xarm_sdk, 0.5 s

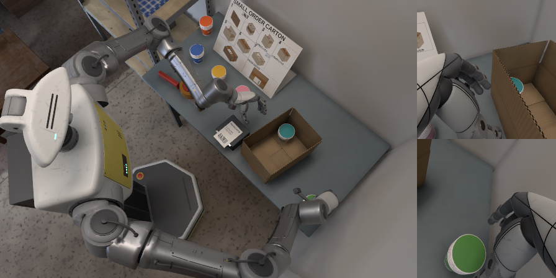R 761 -284 140, -7 -2 -100, 97 22 -7, 65, tips 10 -5 134, 16 107 136, 7 47 80, -11 43 71. L 624 115 201, 17 -52 -84, -94 -34 2, 64, tips 12 -11 134, 25 -91 136, 7 -91 135, -12 -91 131. Base. Camera 389 -329 1374, 1 32 -95, 96 -25 -7
right.set_servo_cartesian([761.2, -283.7, 140.0, -176.0, 0.0, 102.5])
right.set_gripper_position(535)
right.move_thumb(9.6, -4.6, 133.9)
right.move_index(16.5, 106.7, 135.5)
right.move_middle(6.8, 46.9, 79.8)
right.move_ring(-10.6, 43.4, 71.2)
left.set_servo_cartesian([624.1, 114.9, 200.7, 178.7, -33.0, -69.2])
left.set_gripper_position(525)
left.move_thumb(12.1, -10.8, 133.9)
left.move_index(24.8, -91.1, 135.8)
left.move_middle(6.6, -90.8, 135.4)
left.move_ring(-11.5, -91.4, 131.2)
base.move(0.0, 0.0, 0.0)

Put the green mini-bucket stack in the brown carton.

right.set_servo_cartesian([758.5, -282.9, 85.6, -176.1, -0.1, 102.5])
right.set_gripper_position(533)
right.move_thumb(10.0, -4.7, 133.9)
right.move_middle(6.8, 47.0, 79.9)
right.move_ring(-10.6, 43.3, 70.6)
left.set_servo_cartesian([624.3, 114.6, 200.6, 178.7, -32.9, -69.2])
left.set_gripper_position(527)
left.move_thumb(12.4, -11.1, 133.9)
left.move_index(24.9, -90.9, 135.8)
left.move_middle(6.6, -91.0, 135.5)
left.move_ring(-11.5, -91.6, 131.2)
base.move(0.0, -0.2, 0.0)
